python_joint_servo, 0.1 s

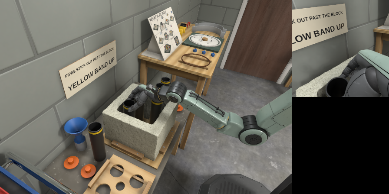R joints -11 17 98 -19 -63 79, 764 95 216, 55 41 -73, 61 -79 1, 34, tips 21 20 149, 19 92 150, 8 54 76, -13 52 67. Torso joints 557. Base. Camera 416 674 800, 33 -71 -62, -89 -46 6
arm.servo_j([-0.187, 0.296, 1.705, -0.337, -1.103, 1.370])
arm.gripper.move(0.034)
arm.move_thumb(0.021, 0.020, 0.149)
arm.move_index(0.019, 0.092, 0.150)
arm.move_middle(0.008, 0.054, 0.076)
arm.move_ring(-0.013, 0.052, 0.067)
torso.move(0.557)
base.move(0.000, 0.000, 0.000)

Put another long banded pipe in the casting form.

arm.servo_j([-0.186, 0.298, 1.703, -0.334, -1.106, 1.370])
arm.gripper.move(0.037)
arm.move_thumb(0.021, 0.018, 0.149)
arm.move_index(0.019, 0.095, 0.150)
arm.move_ring(-0.013, 0.052, 0.068)
